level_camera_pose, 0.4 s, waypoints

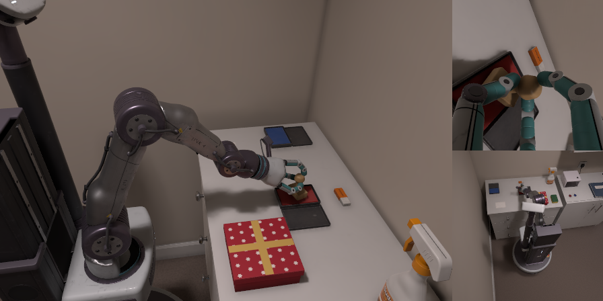R 191 582 667, 82 50 28, 52 -43 -74, 21, tips 0 -16 123, 16 9 123, -15 9 123. Camera 1456, 0 59 81, 100 0 0
R548646417582550528552457426021t500500500i500500500m500500500

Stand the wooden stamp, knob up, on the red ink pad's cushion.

R548647417582550528552457426006t500508496i489494495m510495495
